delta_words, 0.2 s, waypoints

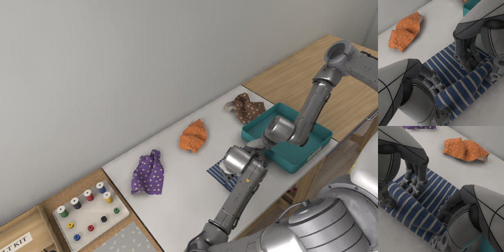R 225 958 719, 7 94 -32, -72 27 64, 28, tips 15 30 133, 24 75 134, 7 75 134, -11 73 131. L 148 958 658, 30 94 -15, 45 -28 -85, 29, tips 15 -31 133, 25 -75 135, 6 -77 135, -11 -74 131. Base. Camera 1783, -4 70 71, 100 5 0

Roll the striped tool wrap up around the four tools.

R left 3 up 4 away 4 tipnear 5 tipright 4 close 5t500503499i500497500m500497500r500498500 L left 3 up 4 away 4 tipnear 5 tipright 4 close 3t500498500i500501500m500502500r500501500 B500500500
